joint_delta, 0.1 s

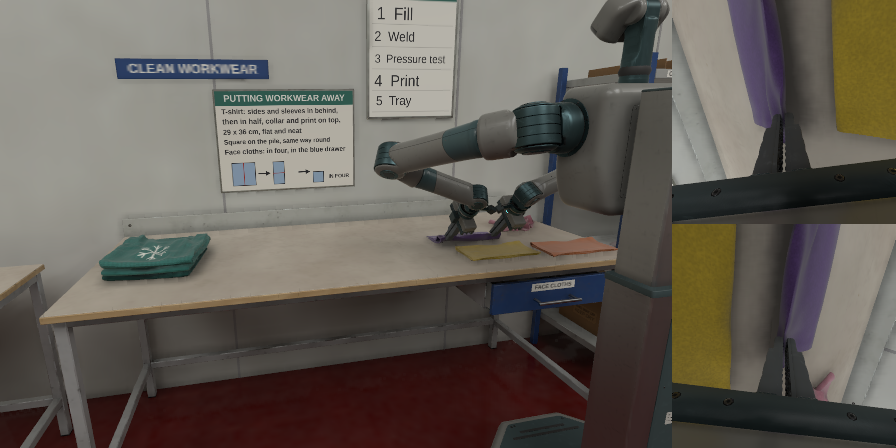R joints 74 19 -110 114 21 -86 18, 616 -29 840, 69 0 -72, 72 1 69, 5. L joints 77 37 -115 122 16 -77 17, 614 168 839, 69 1 -72, -72 0 -69, 5. Torso joints 744. Base. Camera -812 908 1285, 95 -19 -24, -20 -98 -2

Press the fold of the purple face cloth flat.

R478495479524451464529501 L470501486525437462527501 B500500500
